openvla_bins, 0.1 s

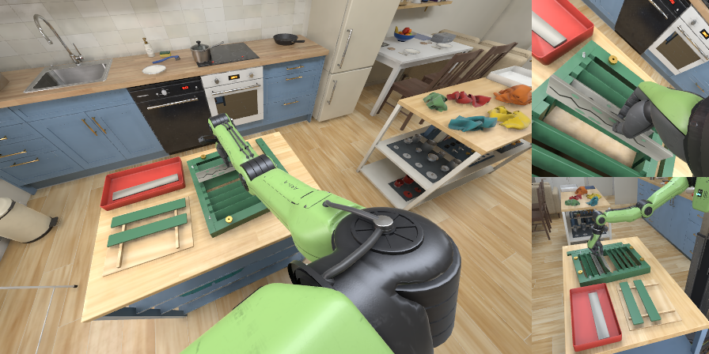R -179 -62 819, 21 84 50, -40 -40 83, 0, tips 16 38 124, 16 56 125, 6 45 64, -10 42 56. Base. Head -35 52. Camera 704, 0 -62 -79

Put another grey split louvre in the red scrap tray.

128 126 126 128 128 128 0 128 128 128 128 128 128 128 128 128 128 128 128 128 128 128 128 128
